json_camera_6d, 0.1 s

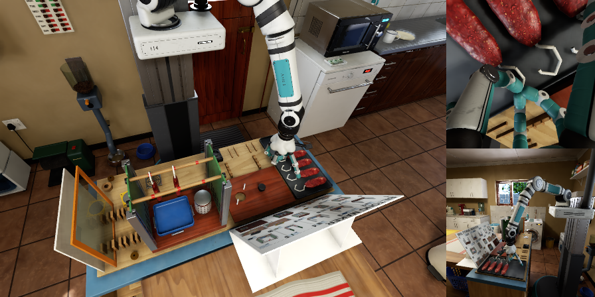R 236 51 937, -3 67 74, -94 24 -25, 2, tips 0 -8 132, 107 -35 134, 6 7 132, -6 7 131, -108 -35 133. Base. Camera 757, 4 -65 -76
{"arm": {"position": [0.236, 0.051, 0.937], "rotation": [0.345, 0.700, -0.626, -0.938, 0.237, -0.252], "gripper": 0.002, "thumb": [0.000, -0.008, 0.132], "index": [0.107, -0.035, 0.134], "middle": [0.006, 0.007, 0.132], "ring": [-0.006, 0.007, 0.131], "little": [-0.108, -0.035, 0.133]}, "base": [0.000, 0.000, 0.000]}

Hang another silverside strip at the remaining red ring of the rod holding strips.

{"arm": {"position": [0.234, 0.051, 0.936], "rotation": [0.344, 0.700, -0.626, -0.938, 0.237, -0.251], "gripper": 0.000, "thumb": [0.000, -0.005, 0.130], "index": [0.102, -0.033, 0.138], "middle": [0.004, 0.005, 0.130], "ring": [-0.004, 0.006, 0.131], "little": [-0.102, -0.033, 0.138]}, "base": [0.000, 0.000, 0.000]}
